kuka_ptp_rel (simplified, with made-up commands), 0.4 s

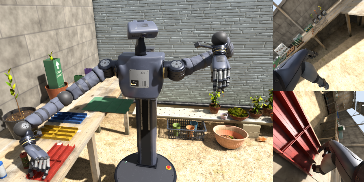R joints 58 39 -44 46 99 -67 -114, 699 -348 23, 53 1 -85, -2 100 0, 30, tips 15 15 124, 15 78 125, 6 44 74, -10 40 66, -21 39 60. L joints 62 120 -27 127 113 -76 21, 318 410 351, 0 0 -100, -100 0 0, 96, tips 15 12 123, 21 -106 124, 4 -106 125, -13 -107 122, -28 -104 102. Torso joints 688. Base. Camera 1234 248 688, -90 -22 -39, -22 98 -4

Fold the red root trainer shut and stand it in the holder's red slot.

R: PTP_REL {A1 -0.08, A2 -0.31, A3 0.08, A4 -0.65, A5 0.01, A6 0.08, A7 -0.53}
R: GRIP(21.1)
R: SET_thumb({thumb_x 0.8, thumb_y 0.6, thumb_z -0.7})
R: SET_index({index_x 0.8, index_y -4.2, index_z -0.5})
R: SET_middle({middle_x 0.0, middle_y 0.0, middle_z -1.1})
R: SET_little({little_x -0.2, little_y 0.0, little_z -1.1})
L: PTP_REL {A1 -0.08, A2 -0.04, A3 0.10, A4 0.01, A5 -0.02, A6 -0.02, A7 0.07}
